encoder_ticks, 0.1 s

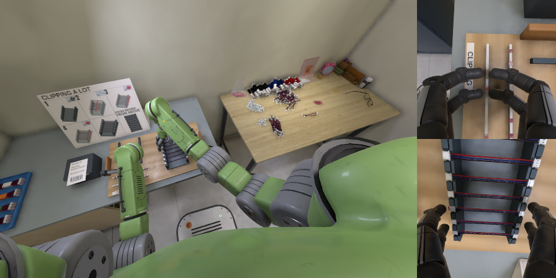R joints -31 18 47 41 131 133 63, 527 76 58, 0 0 -100, -17 99 0, 126, tips 18 -72 146, 18 74 146, -18 75 146, -18 -75 145. L joints 1 -45 76 71 106 127 -49, 379 326 29, -3 48 -88, 100 7 0, 8, tips 18 12 131, 18 -12 131, -18 -12 131, -18 12 131. Torso joints 679. Base. Camera 100 -16 711, 51 -14 -85, -25 -97 0
1690,2248,2578,2518,3537,3565,2760,126,18,-72,146,18,74,146,-18,75,146,-18,-75,145,2065,1537,2913,2860,3249,3497,1488,8,18,12,131,18,-12,131,-18,-12,131,-18,12,131,679,0,0,2048

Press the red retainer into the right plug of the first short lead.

1690,2248,2578,2518,3537,3565,2760,116,19,-65,147,18,67,147,-18,65,147,-18,-66,146,2067,1541,2904,2860,3257,3486,1490,8,18,12,131,18,-12,131,-18,-13,131,-18,12,131,679,0,0,2048
